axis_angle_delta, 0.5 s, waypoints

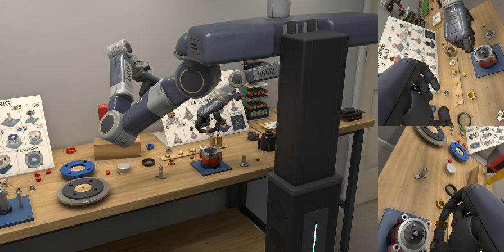R 449 -1 136, 0 3 -100, 26 97 3, 5, tips 18 33 106, 18 60 108, 6 45 65, -10 42 58, -22 41 52. L 490 198 274, 0 0 -100, -31 95 0, 16, tips 17 -25 106, 17 -69 107, 6 -44 75, -10 -40 66, -21 -39 59. Base. Camera -897 683 743, 85 -38 -36, -42 -91 -2

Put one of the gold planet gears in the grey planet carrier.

right position: 0.0 -0.2 -3.2; gripper: 0.0; thumb: 0.0 0.2 -0.1; index: 0.1 -0.4 -0.2; middle: 0.0 0.0 0.0; ring: 0.0 0.0 0.0; little: 0.0 0.0 0.0
left position: 0.0 0.0 0.0; gripper: 1.6; thumb: 0.0 0.0 0.0; index: 0.0 0.0 0.0; middle: 0.0 0.0 0.0; ring: 0.0 0.0 0.0; little: 0.0 0.0 0.0
base: 0.0 0.0 0.0
